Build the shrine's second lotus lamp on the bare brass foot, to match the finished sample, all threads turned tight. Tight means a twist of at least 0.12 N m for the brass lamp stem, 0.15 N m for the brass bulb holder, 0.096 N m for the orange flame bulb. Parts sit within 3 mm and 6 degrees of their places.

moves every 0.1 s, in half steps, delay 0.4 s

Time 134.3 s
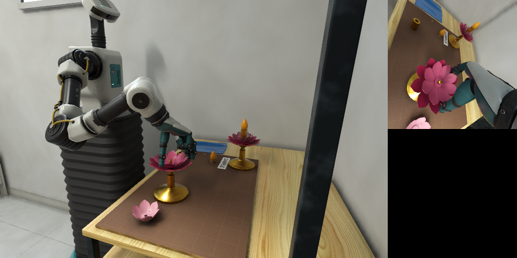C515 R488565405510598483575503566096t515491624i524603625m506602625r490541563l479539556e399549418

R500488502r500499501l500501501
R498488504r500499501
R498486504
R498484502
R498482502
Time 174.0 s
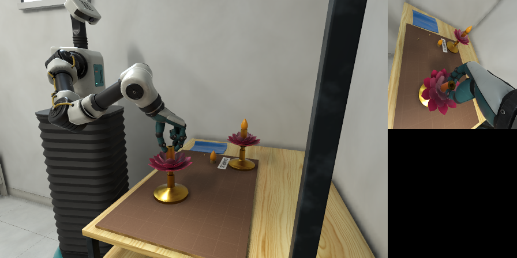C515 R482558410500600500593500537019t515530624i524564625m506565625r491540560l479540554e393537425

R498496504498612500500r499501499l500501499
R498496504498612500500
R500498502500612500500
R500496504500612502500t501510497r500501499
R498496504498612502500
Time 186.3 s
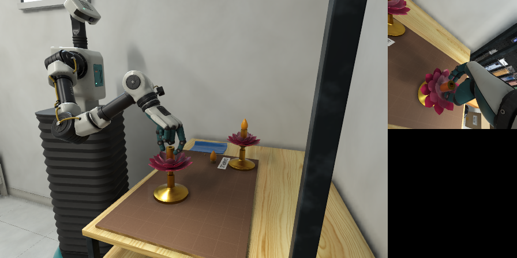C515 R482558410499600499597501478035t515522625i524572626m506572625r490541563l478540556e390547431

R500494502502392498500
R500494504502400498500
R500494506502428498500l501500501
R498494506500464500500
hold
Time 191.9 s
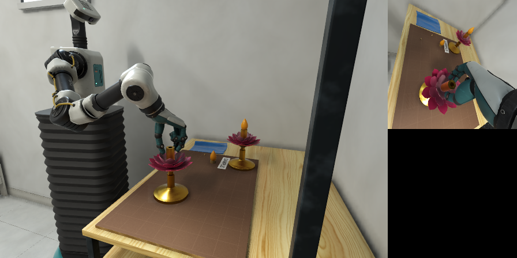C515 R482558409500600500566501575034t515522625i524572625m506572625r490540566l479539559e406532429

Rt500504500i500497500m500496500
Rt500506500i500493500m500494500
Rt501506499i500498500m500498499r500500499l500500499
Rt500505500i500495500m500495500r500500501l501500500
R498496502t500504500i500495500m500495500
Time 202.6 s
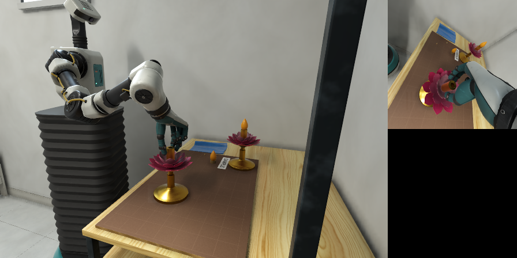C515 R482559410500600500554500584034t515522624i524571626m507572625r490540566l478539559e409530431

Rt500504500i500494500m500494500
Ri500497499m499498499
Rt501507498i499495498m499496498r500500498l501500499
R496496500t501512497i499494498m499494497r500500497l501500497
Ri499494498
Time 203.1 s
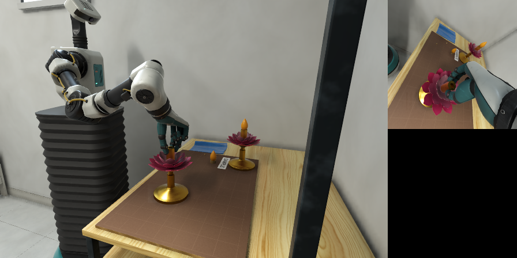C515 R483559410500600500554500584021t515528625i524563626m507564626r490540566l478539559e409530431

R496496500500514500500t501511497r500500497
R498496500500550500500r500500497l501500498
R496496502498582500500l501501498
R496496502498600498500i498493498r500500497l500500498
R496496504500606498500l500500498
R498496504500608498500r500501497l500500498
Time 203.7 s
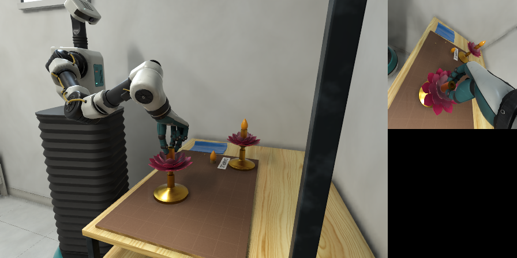C515 R483559410499600500569500572018t515530624i525563626m506564625r490540561l479539556e405532429

R498496504500610500500
R498496504500612500500
R498496504500612500500r499501498l500501499
R500496502498612500500
R500494502498612500500
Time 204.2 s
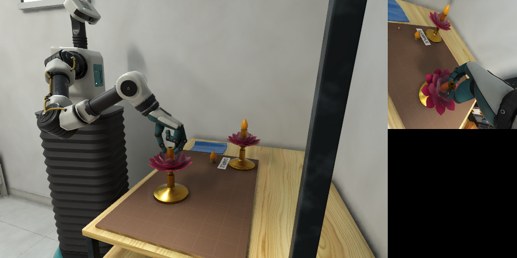C515 R482559410500600500600500501018t515530624i524563626m506564625r490541558l479540553e388543427

R498494502498612502500r500502499l500501499
R498496502498610502500
R498494502498612502500
R496494502498606502500
R496494502498570502500
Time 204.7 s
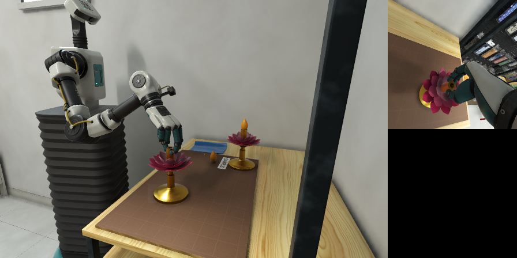C515 R483559410501600501560500420018t514529624i524562626m506564625r490542556l478541552e403554448

R496494502498530502500
Rt507510498
hold
hold
hold
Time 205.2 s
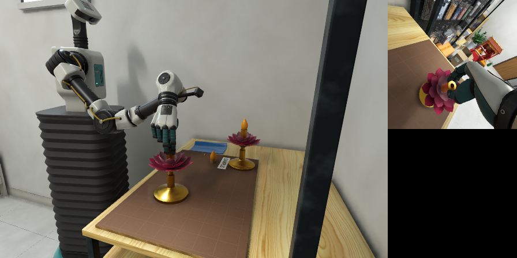C515 R483559410500600500496500400018t511529624i524562626m506563625r490543556l478542551e417548460

hold
R500494504t507511497m500497499
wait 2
R500494504500496498500t504505499i499496499m500498499
R500494504500484498500t500499500i500499500m500499500
R500494504500448500500t500497500i500502500m500502500
R498496502500412500500t500496500i500504500m500504500
R498496502500390500500t501493500i500509499m500508499r500499502l500499501
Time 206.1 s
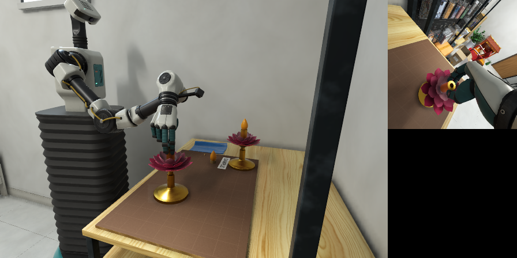C515 R483559410499600500496500400018t512529624i524563626m506562625r490543556l478542551e418548461

R496496502500386498500t502495500i500507499m500508499r500497503l500500503
R498496502500386500500m500505500r500498506l500499503
R496496502500382500500r500499504l501498506
R498496504502384500500t501500500i500499500
R496494504502384500500m501499500r500500502l500500503
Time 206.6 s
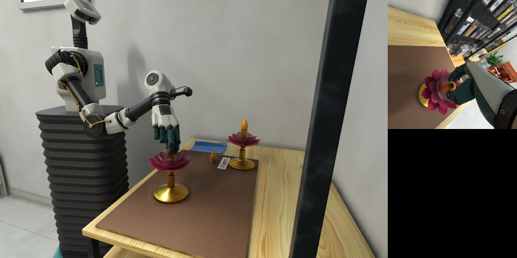C515 R483558410499600500552500415030t513524624i524570626m506569625r490542557l478541552e404554449

R498494502504386498500r500500502l500500502
R498494500504390498500r500500502
R500496500502392498500r500500502
R500496500502392498500r500500502l501500501
R500496502502398500500r500500502
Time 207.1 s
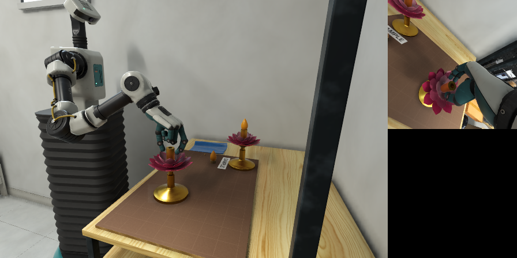C515 R483559410499600499600501495034t515522624i524571625m506572625r490541562l478540558e389543428

R500494502500408500500
R498494504500420500500
R496494504500450500500
R496496504500478500500
hold
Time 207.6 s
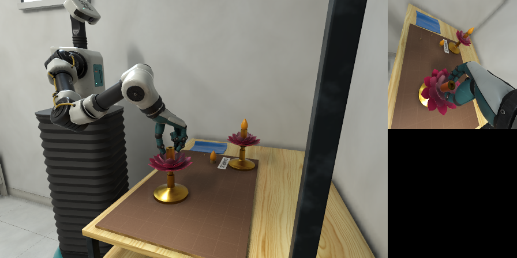C515 R483559410500600500567500574034t515522624i524571625m507571625r490540565l479539560e407531430

R496496502
hold
hold
hold
R496496504
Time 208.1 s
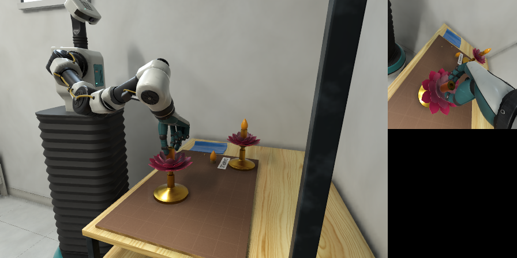C515 R483559410500600500542500591034t515522624i524571625m507571625r490540566l479539560e414526433

R494496504
hold
hold
hold
Rt500506500i500494500m500494500
Rt500501500i500499500m500499500
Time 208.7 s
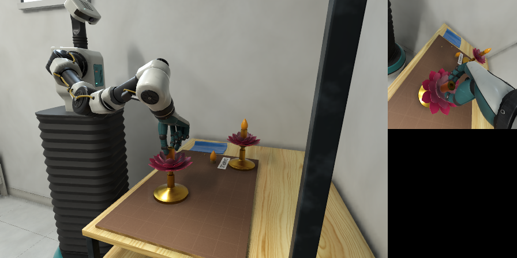C515 R483559410500600500542500591034t515522624i524571625m507571625r490540566l479539560e414526433

Rt501510498i499496499m499496499r500500499l500500499
Rt500503500i500496500m500496500r500500501l500499500
Rt500508501i500497501
Rt500496501i500498501r500500501
Ri500495500m500501500
Rt501510497i499495498m499495498r500500499l500501499
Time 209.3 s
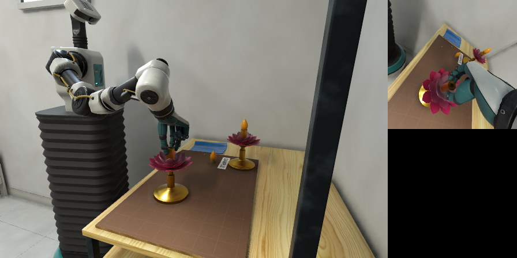C515 R483559410500600500542500591025t515528623i524567625m506568624r490540565l479539559e414526433

Rt502524492i498489496m499489496r500500497l501501498
Rt503535486i497485494m499484493l501500497
R498496502500504500500t502524492i498489496m500490496r500500497l501500497
R498496504500520500500t502521493r500500497
R498498504498538500500r500500497l501500497
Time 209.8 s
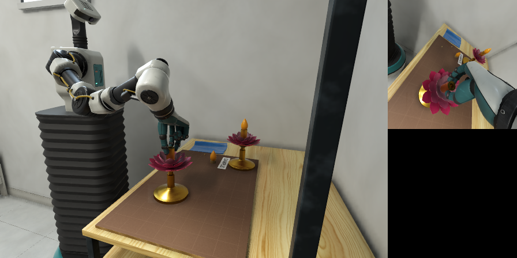C515 R483559410500600500542500591020t515528624i524563625m506564625r490540566l479539559e414526433

R496498504498548498500t503524492m499489496r500500497
R498498504500550498500t505527490i498488496m499488495r500500497l500500498
R500500502502550498500t507530488i498486495m499486494l500500498
R500500502502550500500t509530487m500485493r500501497l500501498
R500500502500550500500
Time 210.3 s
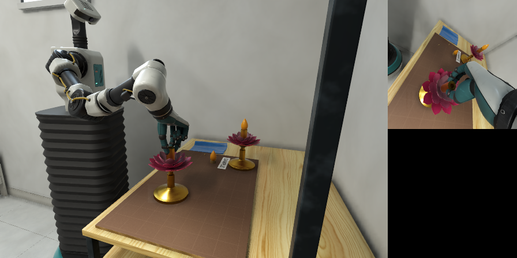C515 R482559410500600499559501581017t512530624i523562624m506564625r490540561l480539555e407531430

R500502502500552500500t512530488l500501499
R500502502500552500500
R500502502500548500500t514528489i497488496m498486494r499501499l500501499
R500502500498532502500t515527489i497489496l500501499
Rt517526491i497490497m498487495r499501499
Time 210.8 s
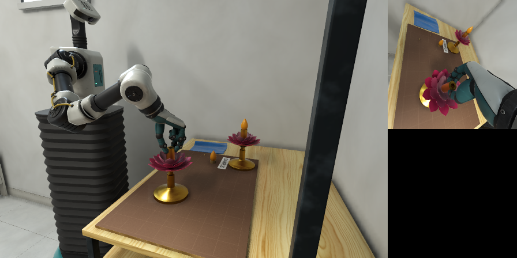C515 R482559410500600500584500553016t509531623i525561624m507564624r491541557l479540552e394537426

Rt517524491m500488495r500502499
R498502502500500500500t518524491l500501500
Rt517523492m500489496
Rt517523492
Rt514522492i497490496m499490496
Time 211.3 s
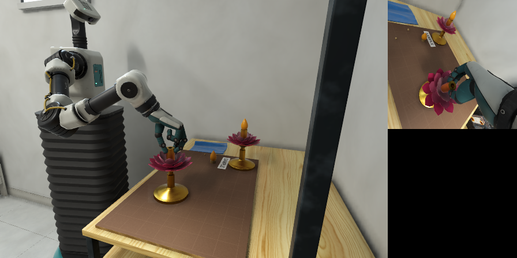C515 R482559410500600500595500530016t508531623i524561625m505563624r490542556l478541551e390540425

R498502504500498502500t508510497i499495498m500495498
R498502504500492502500t499500500i501500500m501500500
R498500504500466502500t500498500i500502500m500502500
R498498502500432502500t501496500i500504500m500504500
R498496500500408500500t503492500i500508500m500508500r500498502l500498502
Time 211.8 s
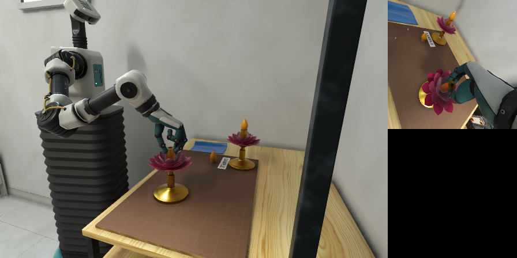C515 R482559410501600500595499531017t509531623i524562625m506563624r490543556l478542551e390540425

R498494500500406500500t505492501i500508500m500509500r500499503l500499502
R498492502500410500500t504495501i499505500m500504500r500498506l501498505
R498492506500434500500t503499501m500500501r500499504l501499503
R498492506500466500500t502501500l501498504
Rr500500502l501498503
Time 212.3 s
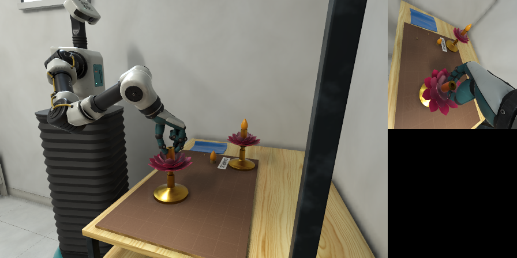C515 R482559410500600500572500570029t510525623i524568625m507570625r490542557l478541552e404533429

R494494502498500500500r500500502
Rr500500502l500500502
Rr500500502
Rr500500502
Rt500507501i500493501m500491500r500499502l500501501
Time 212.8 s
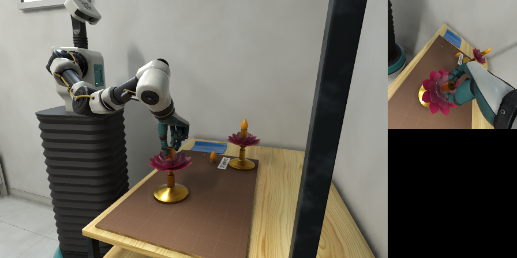C515 R483559410500600500541500591034t514523624i523572625m507571626r490541562l479538557e414526433

Rt500511501i500489501m500489500
Rt500510500i500490500m500494499
Rt501502499i500496499m500498499
Rt502514495i499495497m499493496r500501498l500500499
Rt502521492i499491496m499489495r500500497l501500497
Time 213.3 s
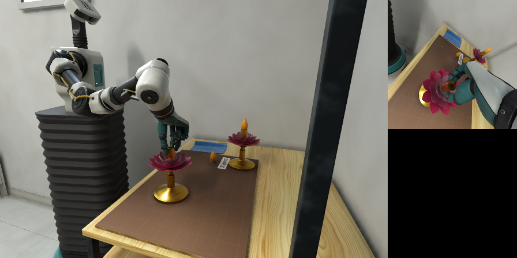C515 R483559410500600500542500591023t515527625i523566626m507565626r490540566l479539559e414526433

R498496502500506500500t502522493m499489496
R498496502500526498500t502523492i499490497m500488496r500500497
R496498502500546498500r500500497l501500498
R496498502500558500500t502525491i498489497m499487495l501500498
R498500502500562500500t504528489i497488496m498484493r500500497l500500498
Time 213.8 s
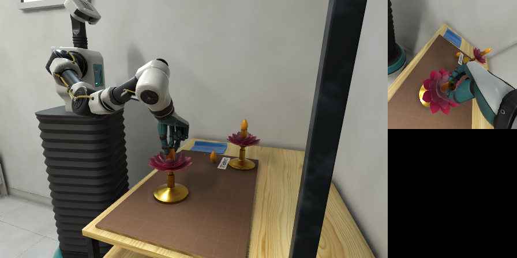C515 R483559410500600500543500590018t515530624i524563625m506563625r490540563l479539557e413527433

R500500502500562500500t507530488i497488496m498482492l500500498
R500502502500560500500t510528489i498490496m499483492r500500497l500500498
R500502502500560500500t512526490m500484493r500501498l500501498
R500502500500562500500t514525491i498492497m500485493l500501498
R500504500500562500500t515523492i497494498r499501499
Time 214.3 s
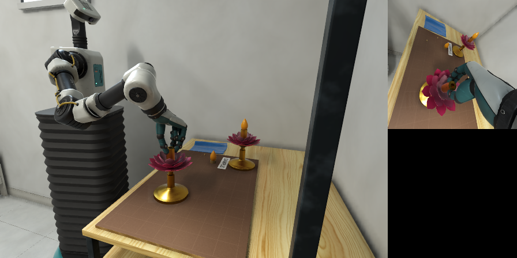C515 R482559410500600500580500560015t508531623i524560624m505564625r491540559l479539554e399536427

R500504498500556500500t516522492r499501499l500501499
R500504498498536500500t517522493i497495499m499485494
Rr500501499l500501499
Rt518522493r500501499
R500504496500504502500t519521493i498496498m499486494
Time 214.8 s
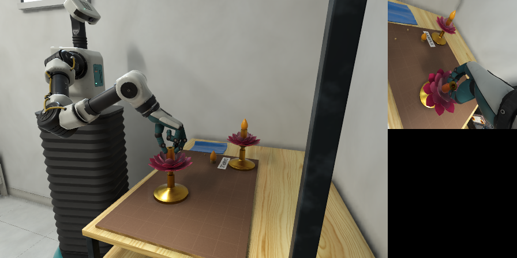C515 R482559411501600501598499521015t507531623i524559624m507565625r490541557l479541552e388541425

Rt518520493r500501499
Rt513518494i498497498m499488495
R500500496t507508498i499498499m500494498
R500494496t499500500i500500501m501500500r500499500
R500490496t499497500i500502500m500502500
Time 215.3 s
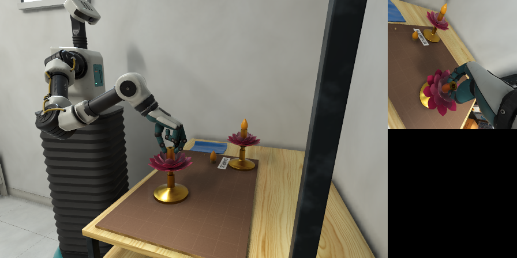C515 R482559411501600500599499514016t509531623i524559624m506565625r490542556l478542551e388542426

R498488498t499495500i500504500m500504500
R498484498t503488500i501513500m500511499r500500503l500499501
R498482500t505490501i500514500m500509500r500499504l500498505
R498484502t506494501i499512500m500504500r500499507l500499504
Ri498504500l500499503
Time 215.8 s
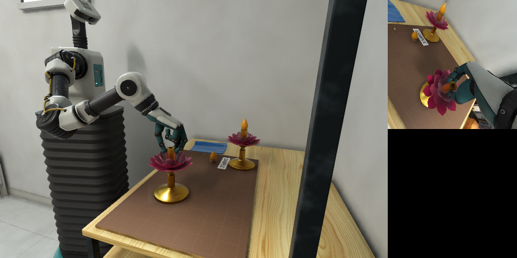C515 R483558411500600500599500514022t508528623i525563625m506568625r490542556l478542551e388541426

Ri499499500l501499504
R498496502t501501500i500498501r500500502l501499504
Rr500500502
Rt501500500r500500502
Rt501498500i500502500m500502500r500500502l500500501
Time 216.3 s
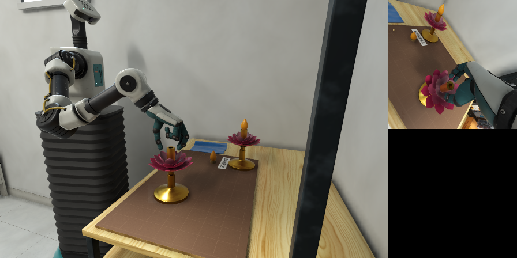C515 R482556410500600500599500513041t514519624i524576625m506575625r490540563l478539556e389541425

R500484506498500498500t501497500m500503500
R502468510498500496500
R511466530496500486500
R521478554493502474500
R530494573491502466500
R532500581489502462500
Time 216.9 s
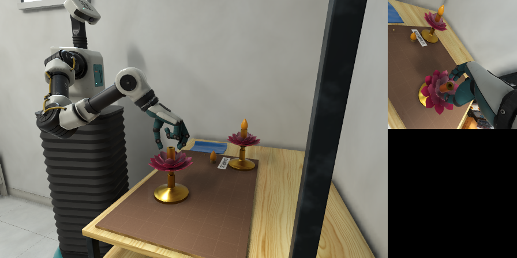C515 R483553411502600499599498513045t515517624i524577626m506577625r490540566l479539560e389540425

R536506585489502460500
R536512587489504458500
R542516591491504464500
R546518597493504472500
R552520603498504484500
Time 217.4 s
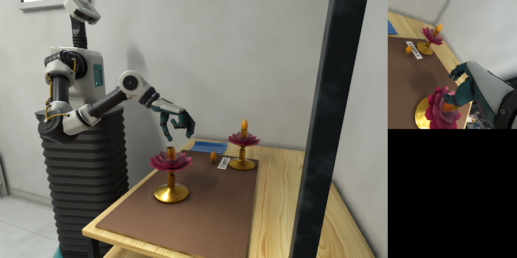C515 R491552426527596492596474512046t515516624i524577626m506578625r490540566l479539560e385551433

R552524605500504492500
R554526605502506500500
R554526603504506506500
R554524599506504516500
R552524591509504528500
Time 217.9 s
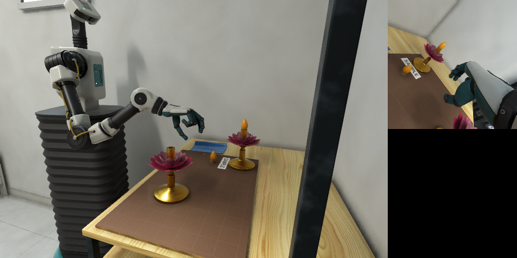C515 R504558452546588487589455510046t515516624i524577626m506578625r490540566l479539560e394567466

R548524583511504536500
R546526577513504540500
R544530573513502540500
R541534569513502538500
R529540553509502532500
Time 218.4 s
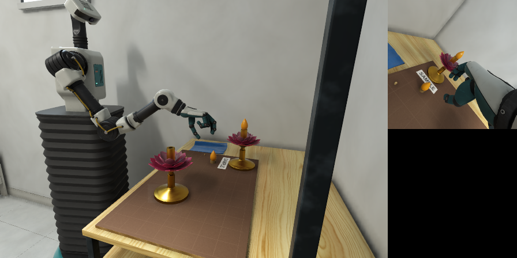C515 R515564472530595491595470504046t515516624i524577626m506578625r490540566l479539560e410561493

R519546536506502522500
R506536516502502512500
R500518506
hold
hold
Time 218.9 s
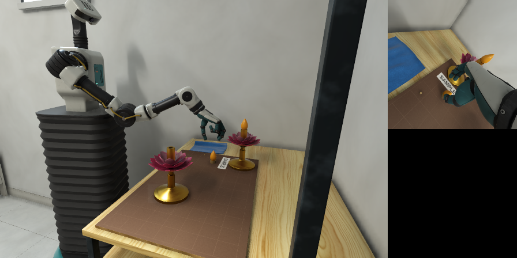C515 R523574487502600499600498501046t515516624i524577626m506578625r490540566l479539560e423548499

hold
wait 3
R500496500
hold
hold
hold
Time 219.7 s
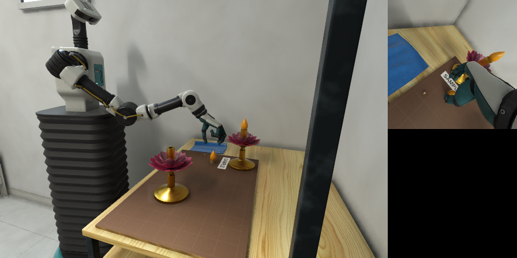C515 R523577487500600500600500501046t515516624i524577626m506578625r490540566l479539560e423548499

R498512490
R498528480
R495540470
R497538470
R497536470
R497534472
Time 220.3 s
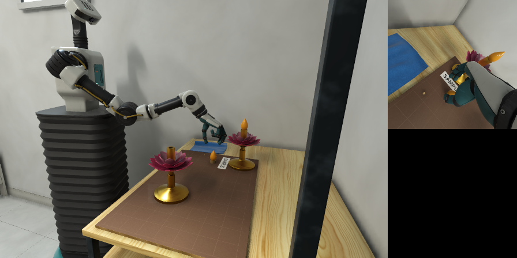C515 R523579486500600499600500501046t515516624i524577626m506578625r490540566l479539560e423548497

R497530476
R498520482
R498510492
hold
hold
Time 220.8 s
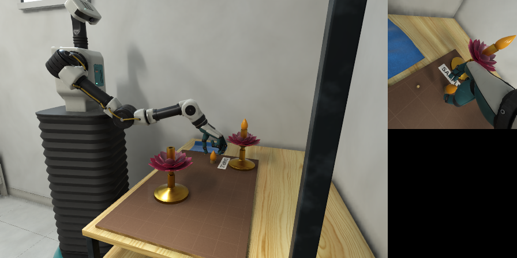C515 R523588478500600500600500501046t515516624i524577626m506578625r490540566l479539560e422550492

hold
Rt500513500i500488500m500488500
hold
Rt500512500i500487500m500488500
Rt500504500
Rt500500499i499498499m500499499
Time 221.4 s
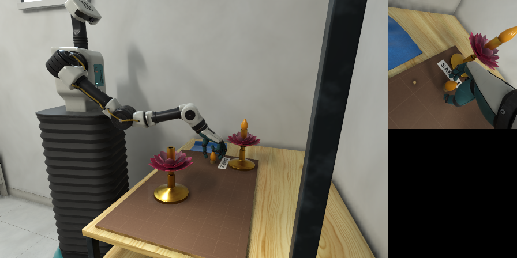C515 R523591476500600500600500501045t515517624i524577626m506577625r490540566l479539560e422551491

Rt500506498i499497498m500498498r500500499l500500499
Rt501511497i499496498m500496498r500500497l501500497
Rt501512497i499495499
R498494502m500495499r500500497
R498490502i499494499r500500497l501501497
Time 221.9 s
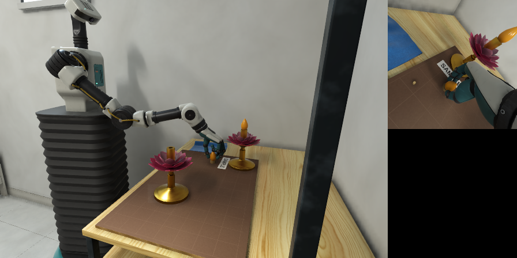C515 R523591477500600500600500501024t515526625i524565626m506566625r490540566l479539560e422551491

R498482502
R498474504r500500497
R498468512r500500497l500500498
R499462524
R499466524r500501497l500500498
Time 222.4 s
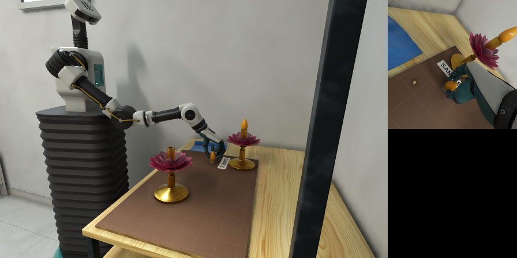C515 R523590476500600500600500501022t515528624i524565626m506566625r490540562l479539555e422551491

R498478516
hold
Ri499494498r499501499l500501499
hold
R498494500
